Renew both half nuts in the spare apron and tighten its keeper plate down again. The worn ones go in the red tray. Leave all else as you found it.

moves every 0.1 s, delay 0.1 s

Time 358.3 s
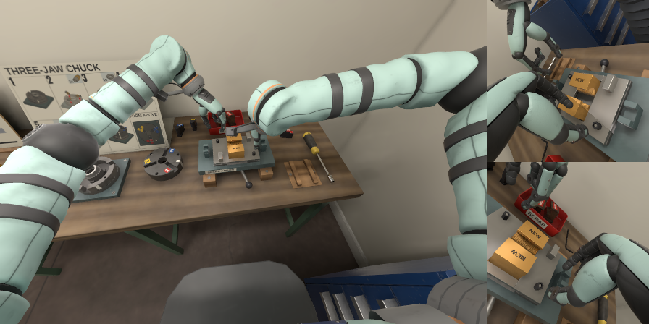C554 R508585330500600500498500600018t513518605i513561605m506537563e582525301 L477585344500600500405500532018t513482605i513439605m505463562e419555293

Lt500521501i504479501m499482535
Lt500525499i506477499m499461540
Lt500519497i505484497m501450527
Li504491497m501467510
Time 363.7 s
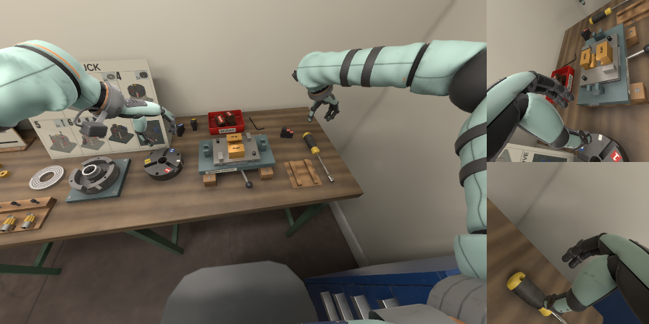C554 R567592363500600500598500519052t513507604i520572606m505572605e586525300 L447572320501600500434500425046t513490605i520431605m505432605e374541259

R500528498
R500517498
R500507499
hold
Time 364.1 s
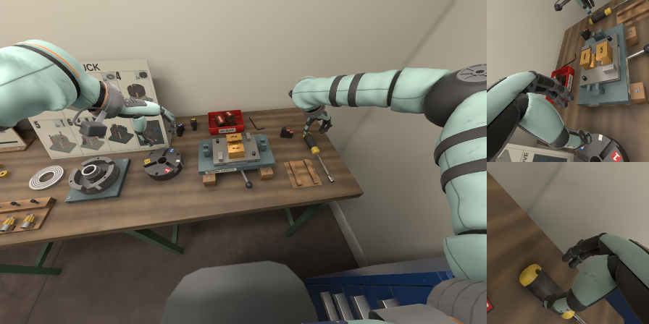C554 R568606363500600500598500519052t513507604i520572606m505572605e585533302 L447572320500600500434500425046t513490605i520431605m505432605e374541259

hold
hold
R500506498t500502500
R500514498t500506500i500498500m500497500
R500516499t500502500i500499500m500498500
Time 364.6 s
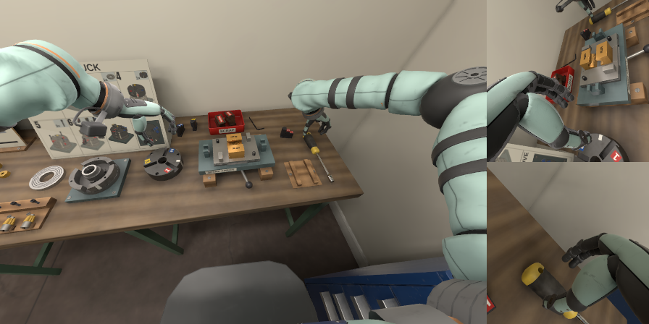C554 R568608363500600500598500520052t513507604i520572606m505572605e584534302 L447572320500600500434500425046t513490605i520431605m505432605e374541259

R500515499t500503500
R500512499500500501500t500499500i500499500m500499500
R501509498
R501504498500500500500
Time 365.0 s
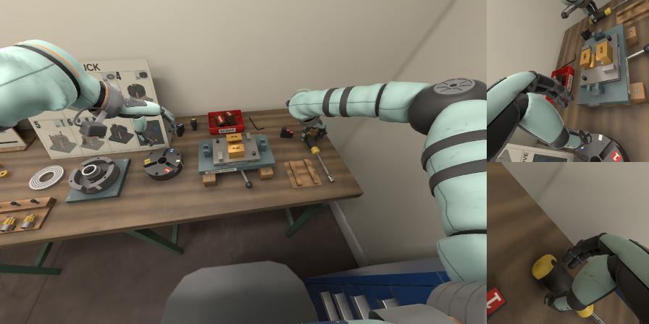C554 R568615363500600500598500520047t513511604i520570606m505570605e583538303 L447572320500600500434500425046t513490605i520431605m505432605e374541259

Ri500499500
R500498499
hold
Rt500503500i500498500m500497500
Rt500505500i500495500m500495500
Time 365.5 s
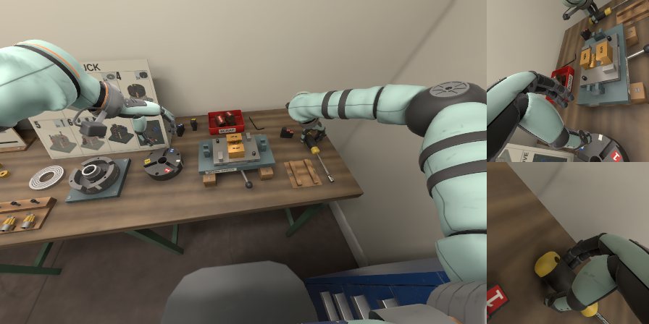C554 R568617363500600500598500520047t513510604i520569606m505570605e583539303 L447572320500600500434500425046t513490605i520431605m505432605e374541259

Rm500495500
Rt500504500i500495500m500495500
Rt500504500i500494500m500495500
Rt500504500i500494500m500495500
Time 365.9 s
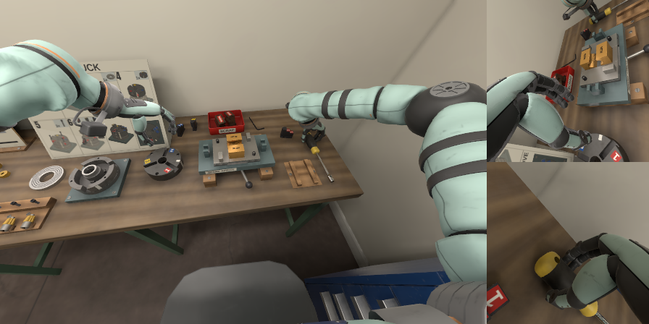C554 R568617363500600500598500520036t513515604i520564606m505564605e583539303 L447572320500600500434500425046t513490605i520431605m505432605e374541259

Rt500504500i500494500m500495500
Rt500504500i500494500m500495500
Rt500499500i500499500m500495500
Rt500504499i500497499m500499499
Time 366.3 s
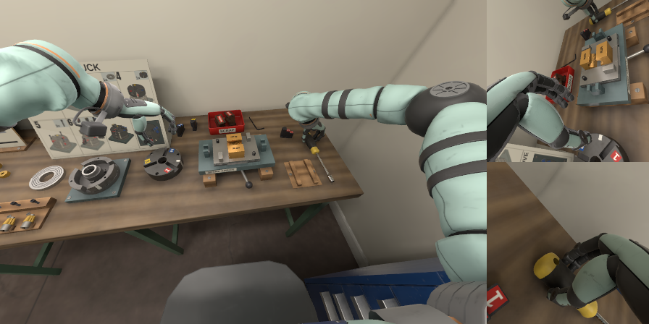C554 R568617363500600500598500520029t513517605i520558606m505559606e583539303 L447572320500600500434500425046t513490605i520431605m505432605e374541259

R500497499t500505499
R501490498499500500500t500507499i500497499m500499499
R501481496498500500500
R501473494497500499500
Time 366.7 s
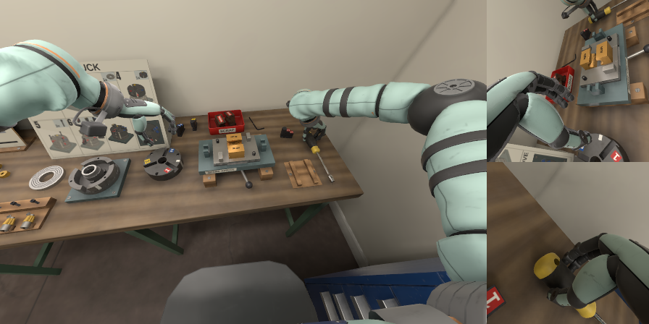C554 R568614362500600499598500519029t513517604i521558605m505559605e584538303 L447572320500600500434500425046t513490605i520431605m505432605e374541259

R501468492496500499500
R502466489495500499500
R503467487493500499500
R504468485492500498500
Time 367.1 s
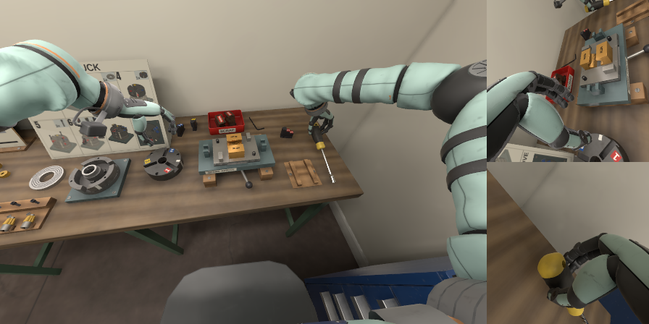C554 R569601359501600493598500520029t512517604i521558605m505559605e586530301 L447572320500600500434500425046t513490605i520431605m505432605e374541259

R503469483492500498500
R504471481491500498500
R504473479490500498500
R505474476490500498500t502505500i499497500
